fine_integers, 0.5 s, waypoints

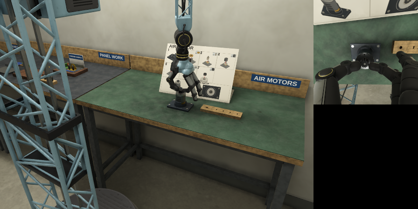R 532 -270 95, 2 2 -100, -1 -100 -2, 18, tips 0 -24 158, 30 94 176, 0 17 160, -30 95 177. Camera -506 -778 625, 75 47 -47, 53 -85 -2
53153,-27048,9527,-31178,155,-308,1809,0,-2428,15836,3034,9413,17636,0,1712,16049,-3034,9481,17651

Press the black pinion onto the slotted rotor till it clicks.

53165,-27026,14871,-31176,158,-306,2667,0,-2622,15822,3034,11508,16452,0,2335,16051,-3034,11789,16253
